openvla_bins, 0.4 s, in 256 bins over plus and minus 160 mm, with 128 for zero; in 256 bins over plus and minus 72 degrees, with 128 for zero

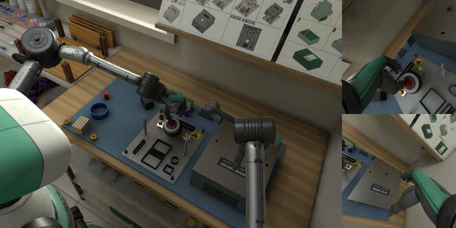R 202 96 666, -3 67 74, 65 -55 52, 96, tips 15 -12 123, 21 106 124, 4 106 125, -13 107 122, -28 104 102. L 12 7 937, -5 66 75, -77 45 -45, 28, tips 13 -28 123, 24 -71 125, 6 -71 125, -10 -40 66, -22 -40 59. Base. Camera 811, 4 -66 -75

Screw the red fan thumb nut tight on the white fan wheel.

128 128 128 128 128 128 255 128 128 128 128 128 128 128 128 128 128 128 128 128 128 128 128 129 128 130 87 82 139 131 130 128 128 128 128 128 128 128 128 128 128 129 129 128 128 128 128
